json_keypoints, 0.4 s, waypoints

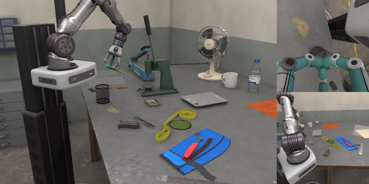R 154 247 1075, -16 -43 -89, -98 1 18, 4, tips 0 -7 111, 5 3 111, -12 7 111. Camera 911 -846 1386, -44 84 -32, 88 47 -1
{"arm": {"points": [174.2, 298.0, 1181.9, 166.1, 246.7, 1073.0, 142.8, 246.9, 1077.3], "thumb": [0.0, -6.5, 110.9], "index": [4.8, 2.8, 111.5], "middle": [-11.8, 6.8, 111.3]}}

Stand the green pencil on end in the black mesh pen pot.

{"arm": {"points": [113.6, 323.1, 1178.3, 109.4, 253.4, 1080.2, 92.5, 246.1, 1088.1], "thumb": [0.0, -4.1, 109.6], "index": [-0.2, -0.2, 107.5], "middle": [-5.8, 3.8, 108.3]}}
